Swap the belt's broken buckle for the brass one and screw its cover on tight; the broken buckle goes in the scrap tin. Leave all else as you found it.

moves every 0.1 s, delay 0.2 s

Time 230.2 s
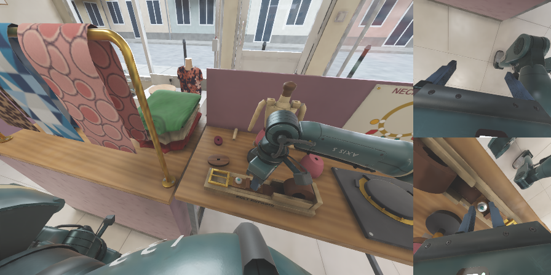C541 R542599306500600500436500423031e611549277 L427656265500600500597500476110e375546264

R500500500499441500500
R500500500500441500500e499495501
R500500500500441500500
R500500500500441500500
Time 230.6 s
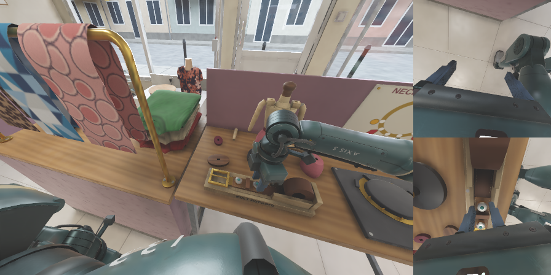C541 R542599306500600499517499401031e611548277 L427656265500600500597500476110e375546264

R500500500500441500500
R500500500500441500500
R500500500499441500500
R500500500499441500500
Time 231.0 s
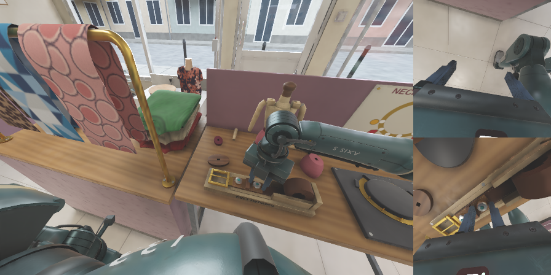C541 R542599306500600500580500440031e611547277 L426656265500600500597500476110e375546265

R500500500500441501500
R500500500500441501500
R500503500500446500500
R500508500500457499500
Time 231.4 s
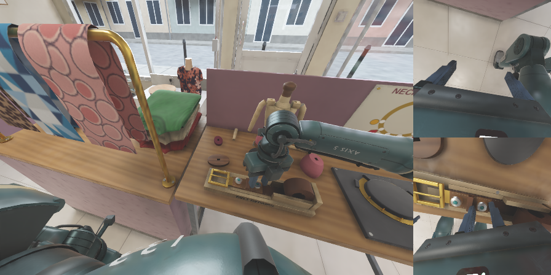C541 R542599306500600500595500531031e612546276 L427656265500600500597500476110e376546265

R500509500500472500500
R500505500500487500500
R500502500500496500500
R500500500
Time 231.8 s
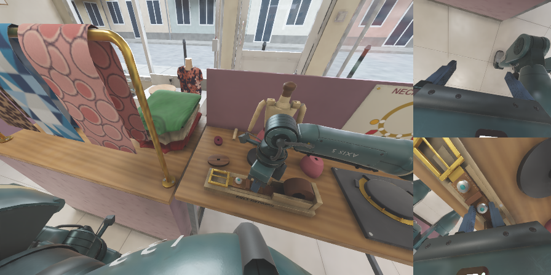C541 R542601306500600500558500582031e611547276 L427656265500600500597500476110e375546265

hold
hold
R500500500500501500469
hold
hold
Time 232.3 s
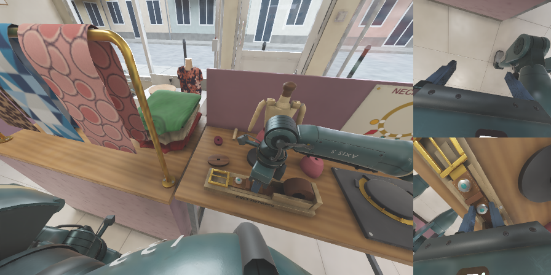C541 R542602306500600500555500584031e611547276 L427656265500600500597500476110e375546265

hold
R500500500500507500500
R500500500500521500500
R500500500500536500500e499497501
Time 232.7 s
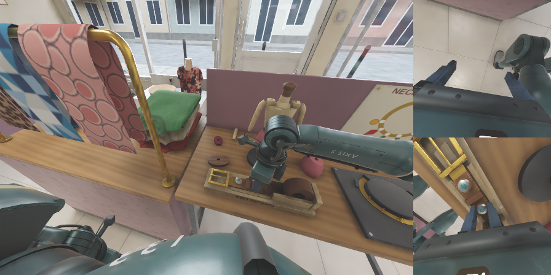C541 R542602306500600500555500583024e611547276 L427656265500600500597500476110e375546265

R500500500500547500500
R500500500500552500500
R500500500500555500500
R500500500500555500500
